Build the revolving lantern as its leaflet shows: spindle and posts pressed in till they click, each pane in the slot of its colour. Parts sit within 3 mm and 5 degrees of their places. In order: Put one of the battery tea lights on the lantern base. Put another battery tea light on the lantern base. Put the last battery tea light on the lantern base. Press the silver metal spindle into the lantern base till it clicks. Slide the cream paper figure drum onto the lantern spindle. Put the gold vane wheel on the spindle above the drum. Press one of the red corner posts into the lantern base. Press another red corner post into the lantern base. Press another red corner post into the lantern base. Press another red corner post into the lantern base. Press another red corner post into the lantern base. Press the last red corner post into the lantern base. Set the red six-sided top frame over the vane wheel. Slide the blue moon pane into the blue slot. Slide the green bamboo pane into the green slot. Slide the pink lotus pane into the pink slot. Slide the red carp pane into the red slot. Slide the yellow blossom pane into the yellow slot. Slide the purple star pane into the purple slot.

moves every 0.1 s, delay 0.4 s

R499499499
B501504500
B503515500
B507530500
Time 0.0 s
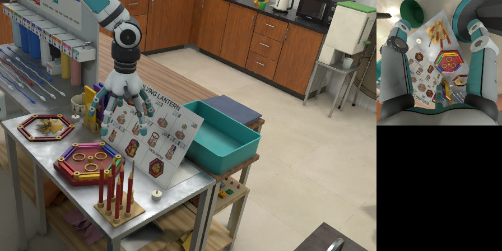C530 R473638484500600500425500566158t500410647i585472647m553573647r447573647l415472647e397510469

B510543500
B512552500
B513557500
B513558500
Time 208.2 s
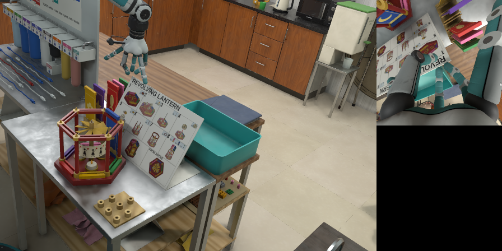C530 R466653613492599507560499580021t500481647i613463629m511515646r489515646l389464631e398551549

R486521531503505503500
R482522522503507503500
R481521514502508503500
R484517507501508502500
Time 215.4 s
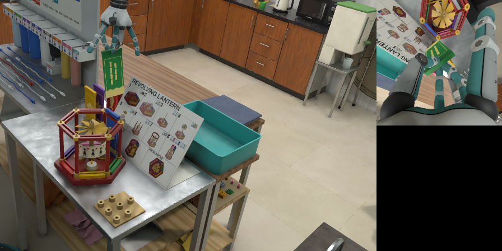C530 R452620567492599488435503576007t500488646i600467640m507510646r494510646l411471645e377517525

R512505465497482501500
R510506468497483501500
R508506472497485502500
R507505477498487502500
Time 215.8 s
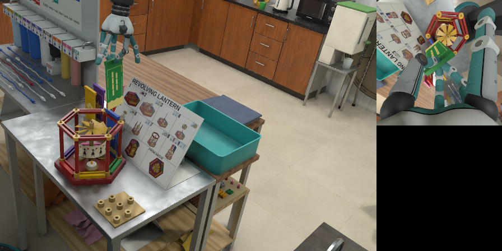C530 R456622550493598483416504555007t500488646i600467640m507510646r494510646l411471645e378516520

R505505484499490502500
R503505489499492501500
R501508494499495500500m491478484r509479484
R500511497
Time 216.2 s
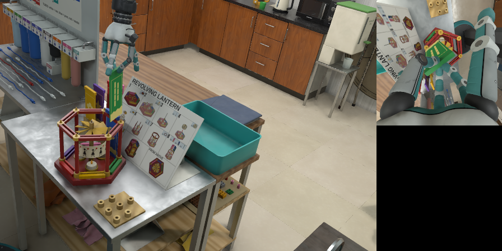C530 R460625538495597478406503534007t500488646i600467640m507510646r494510646l411471645e380516518

R499510499500499500500
R499506499
R499503499
hold
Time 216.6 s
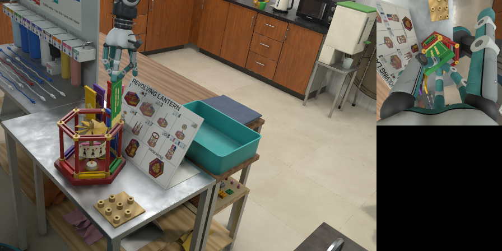C530 R461629535495597477404502526007t500488646i600467640m507510646r494510646l411471645e381517517

R499500499
hold
hold
hold
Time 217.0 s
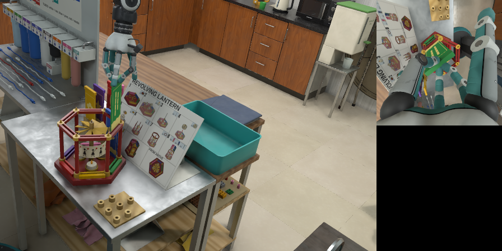C530 R461631535495597477403502526007t500488646i600467640m507510646r494510646l411471645e382518518

hold
Rr508479486
R499500500
hold
R499499500
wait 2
R500500500500501500500
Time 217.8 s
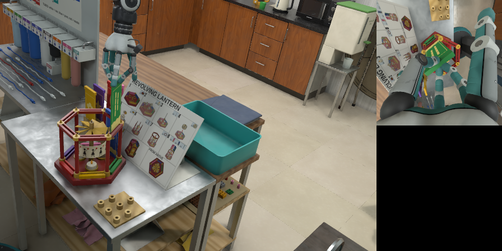C530 R461631535495597477403502526007t500488646i600467640m507510646r493510646l411471645e382518518

R500502500500501501500
R500504500501501501500
R499505499
R499504499
R499503499
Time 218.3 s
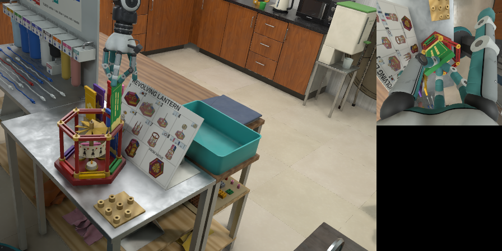C530 R461631535495597477404502527007t500488646i600467640m507510646r493510646l411471645e382518518

hold
hold
hold
R499503499m492478485
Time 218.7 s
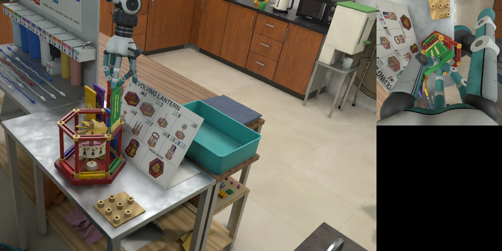C530 R461634535494597478404501527007t500488646i600467640m507510646r493510646l411471645e384519518

R499509499
R499518499
R499526499
R499534499
R499539499
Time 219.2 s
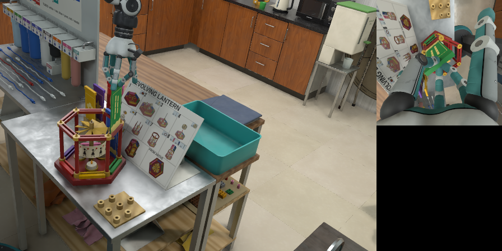C530 R461635535494597478404501527007t500488646i600467640m507510646r493510646l411471645e384519518

R499540499
R499537499
R499532500
R499527500
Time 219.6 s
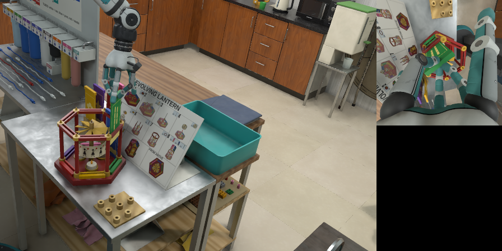C530 R461650535494597477404500527007t500488646i600467640m507510646r493510646l411471645e391525521

R499521499
R499517499
R499510499r507478486
R499505500
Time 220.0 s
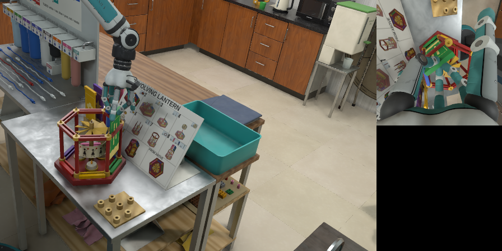C530 R461663535494597477404500527007t500488646i600467640m507509646r493510646l411471645e396530523

R500502500
hold
hold
R499499499
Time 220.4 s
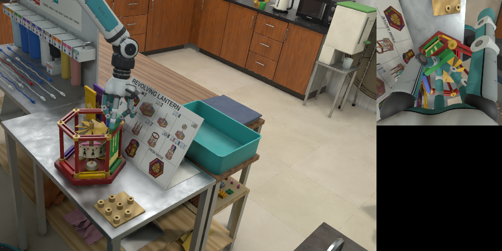C530 R461670535494597478404500527007t500488646i600467640m507509646r493509646l411471645e400535524

hold
hold
R499499499
R499501498
R498503498
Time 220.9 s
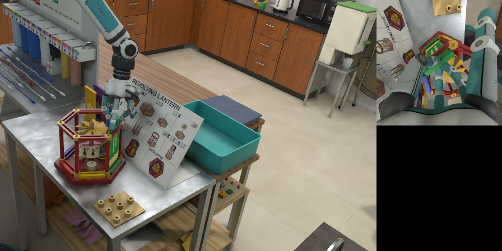C530 R461670535494597478404501527007t500488646i600467640m507509646r493509646l411471645e400535524

R498505498
R499505499
R500505499
R500505500
R499505500
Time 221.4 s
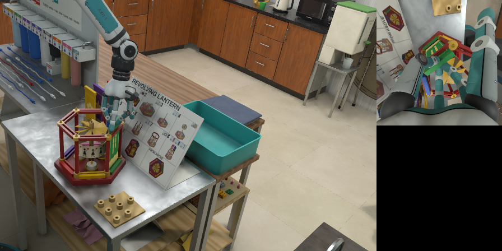C530 R461672535494597478404501527007t500488646i600467640m507509646r493509646l411471645e400535524

R499505499
R499504499
R499503499t501526481m493478485
hold
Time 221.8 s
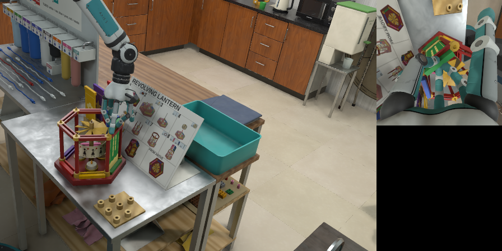C530 R461674535494597478404501527007t500488646i600467640m507509646r493509646l411471645e402537525

hold
Rt500520487m494483490r505484490
Rt500507496m498494497r502494497
Rt500499500m501500500r500501500
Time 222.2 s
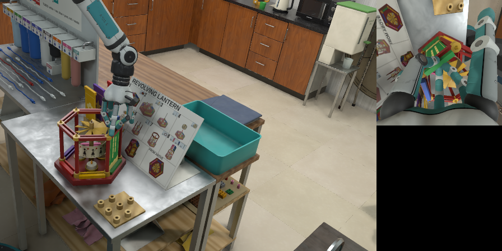C530 R461676535494597478404501527007t500488646i600467640m507509646r493509646l411471645e402538525

Rm500501500
Rt500500499m500501499r499501500
Rt500500499m501501499
Rt500498499m502502499r497503500
Rt500494499i504499497m504505500r494507500l492497496
Rt500492500i507498495m504505501r492509501l487496492
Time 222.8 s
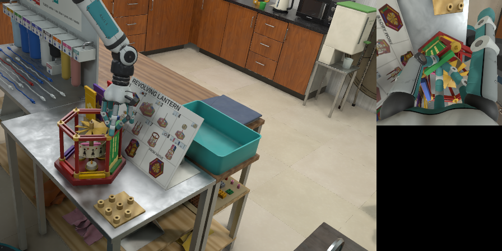C530 R461676535494597478404501527011t500485647i600467640m508511646r493510646l411471645e402538525

Rt500496501i507498494m503504501l484495490
Ri507498494r498502501l487496491
Ri507498494l489497492
Ri506498495r501499500l493498494
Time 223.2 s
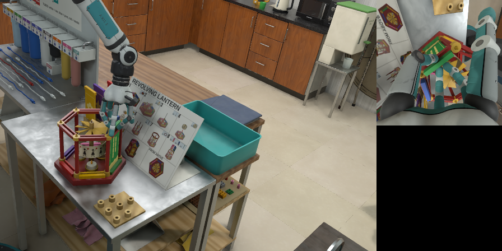C530 R461676535494597478404501527023t500480646i603467638m511515646r489516646l404469642e402538525

Rm500501500r501499500
hold
hold
R499498500
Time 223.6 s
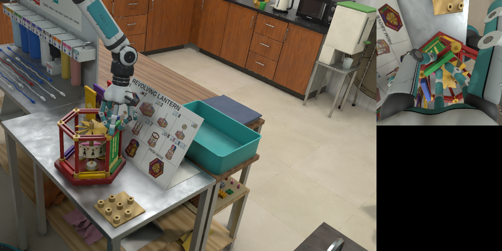C530 R461676535494597478404501527027t500479647i611464631m512517646r487518647l390464631e402538525

R499494500
R499491499t500502500m499499500r501499500l499500499
R499488500500502500500t500502499r501498499
R499487503500504499500t500508496i498500502m496494497r504494497l503501503
R498488509500507497500t500501500i500500499m499498500r501499500l500499500
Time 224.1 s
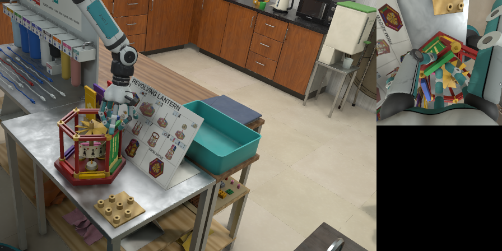C530 R461676535494597478404501527027t500479647i613464629m512518646r487517647l388464630e402537525

R497490514499511496500t500503499i499500500m498497499r502498499l501500501
R496490520499515495500t500507497i497501503m496495497r504495497l503501503
R496489525500517495500t500498501i502500499m501501501r499501501l499500499
R495490528501518494500
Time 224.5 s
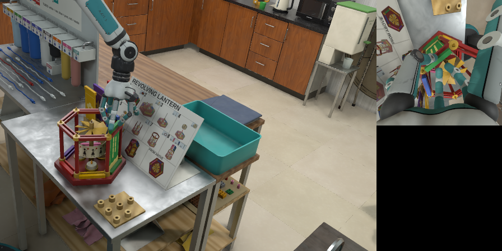C530 R461671536495597478405502531018t500484644i612464630m510514645r489514645l388464630e399535525

R495491528501518494500t500494503
R494493529501518494500
R494494530501518494500
R493496531501518494500
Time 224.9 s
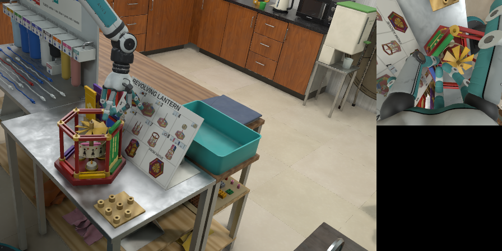C530 R460667546497597478415509551015t500485644i612464630m509513645r491513645l389464631e396533529

R493497532501518494500
R493498532501518495500
R493498532502518495500
R493499532502517494500
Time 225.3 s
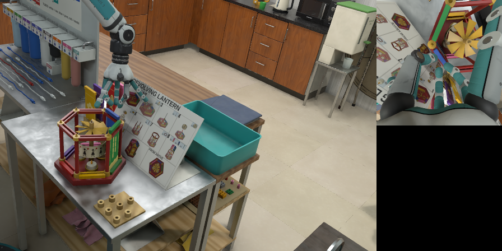C530 R459664559500598479433516572021t500481646i613464629m511515646r489515646l389464631e394534535

R493499532501517494500
R492499532502518494500
R493499532502518494500
R493499532502518495500
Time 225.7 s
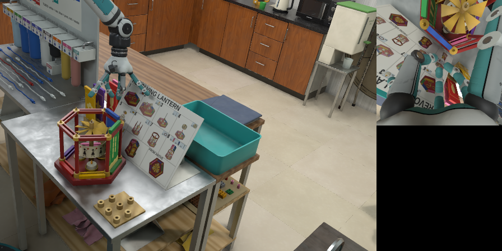C530 R456664573502598480456519588021t500481646i613464629m511515646r489515646l389464631e392536541

R493500532503518495500
R493500532503518494500
R493500531503518494500
R494500531503518495500
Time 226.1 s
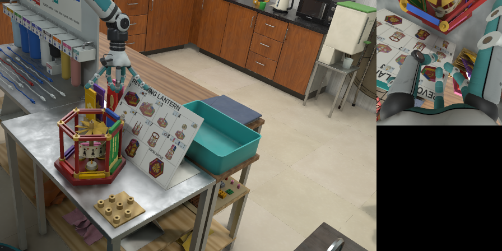C530 R454664587506598480482521596021t500481646i613464629m511515646r489515646l389464631e390540548

R494501531503518495500
R495502531503518495500
R495503530503518495500
R496505530503518495500
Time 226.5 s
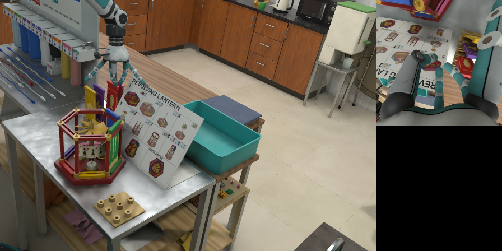C530 R452664602509598481510518598021t500481646i613464629m511515646r489515646l389464631e388544554

R497505530504517495500
R497506528504517495500
R498506526504516495500
R498507523503514496500
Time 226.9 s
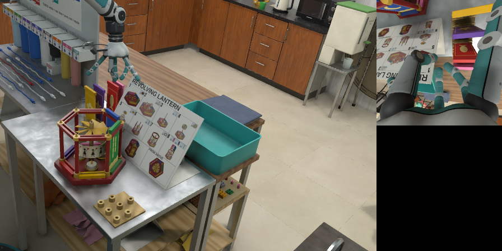C530 R450665616511598482537513592021t500481646i613464629m511515646r489515646l389464631e387552561

R499506519503512497500
R500505514502510497500
R500504510502507498500
R499503506502504499500
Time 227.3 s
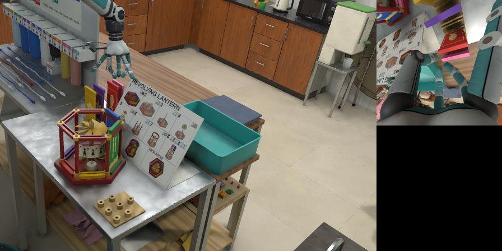C530 R450668627514598483557506582021t500481646i613464629m511515646r489515646l389464631e386559565

R500501502501503499500
hold
hold
hold
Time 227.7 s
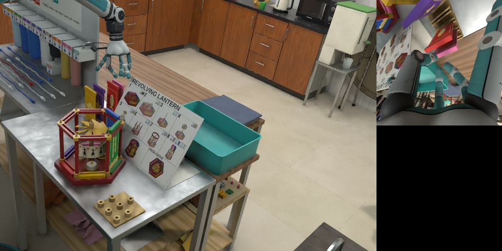C530 R450671634515597483570501572021t500481646i613464629m511515646r489515646l389464631e386567569

R500499499
R500500499
R500502498
R500505498501500500500
R500511498
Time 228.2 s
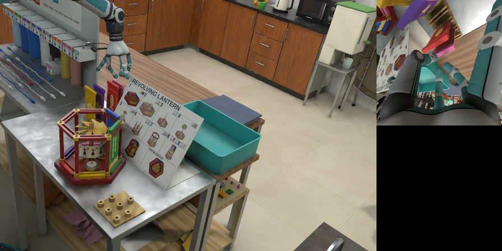C530 R450671635516597483571500570021t500481646i613464629m511515646r489515646l389464631e386567569

R500515498
R500514499
R500512499t500501500m499499500r501499500
R500507498t500505500m497496500r503496500
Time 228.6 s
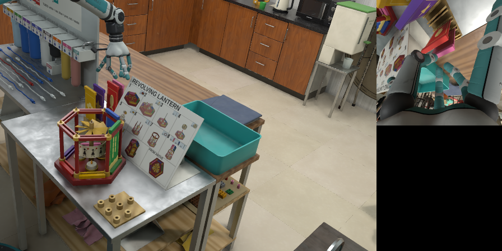C530 R450673635516597484571500570021t500481646i613464629m511515646r489515646l389464631e386569570

R500504498
R500501498t500505500m497496500r503496500
Rt500505500m497496500r503496500
Rt500499500m500499500r502498500
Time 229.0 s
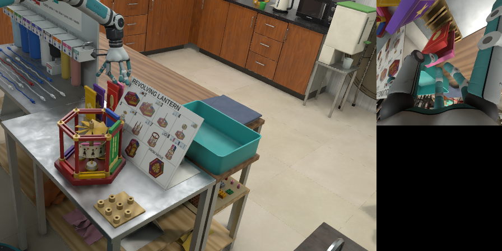C530 R450679635516597484571500570021t500481646i613464629m511515646r489515646l389464631e387572570

Rt500506496i499500501m497495496r503496496l499500499
Rt500512492i496501503m494491493r506491493l502501502
Rt500517490i493502506m492488492r507489492l505502504
Rl507502506
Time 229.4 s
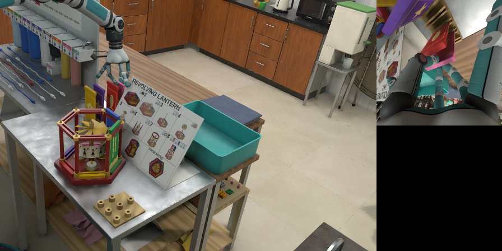C530 R450680635516597484571500570012t500486647i613464629m508511648r492511647l389464631e387573571

Rt500515491i494502505l506502505
R501499498i494502505l506502505
R501499498i494502505l506502504
Ri494502504l505502503
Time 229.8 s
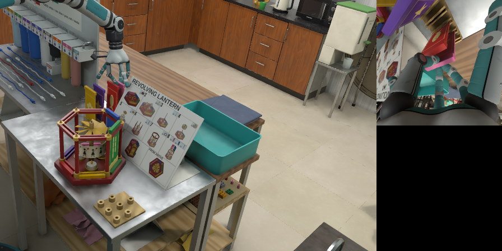C530 R450680635516597484571500570009t500487646i609465633m507510646r493510646l391465633e387573571

Ri498501502r506489493l503501502
Ri499500501l506502504
Ri498500501m494488492
R500496498t500521485i500499500m490483487r510484488l504502503
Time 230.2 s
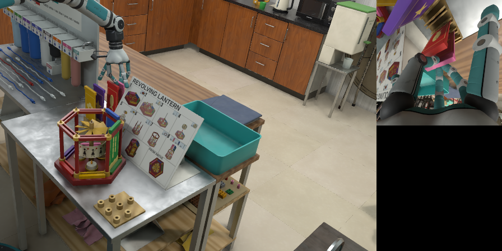C530 R450680635516597484571500570009t500488646i601467639m507510646r493510646l399467639e387573570

R500492498t500524483m488481485r511482486
R500486499r511481486
R500481499t500524483i502500499
R500477499t500524482m489481485l500500499
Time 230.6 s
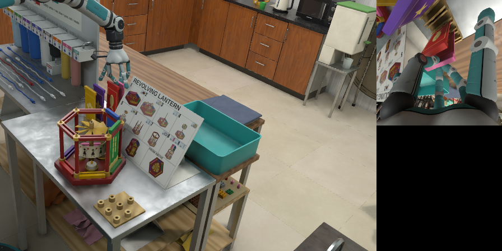C530 R450680635516597484571500570008t500488646i597468642m507510646r493510646l403468641e387573570

R500475498
R501474498500501500500l501500500
R501477497500502500500l504501502
R503478497501505500500l506502503
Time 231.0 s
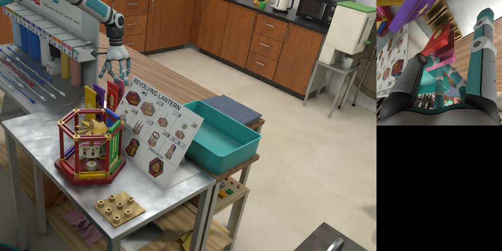C530 R450674635516597484571500570007t500488646i599467640m506510646r493510645l404469642e386568569

R505477495502510500500
R508473494503514499500
R509470492503516499500
R509467491503518500500
